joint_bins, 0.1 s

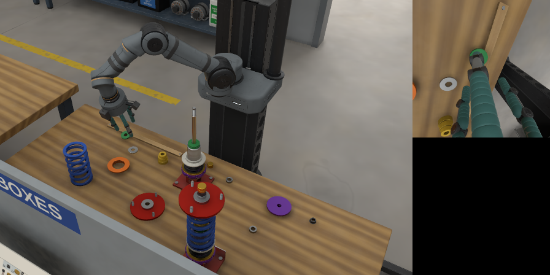R joints -18 66 48 87 -34 68 -26, 405 -269 66, -31 0 -95, -49 -86 16, 69. Torso joints 666. Base. Camera 1411 663 1159, -67 -37 -65, -50 87 2

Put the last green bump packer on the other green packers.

127 130 131 128 130 122 130 138 128 128 128 128
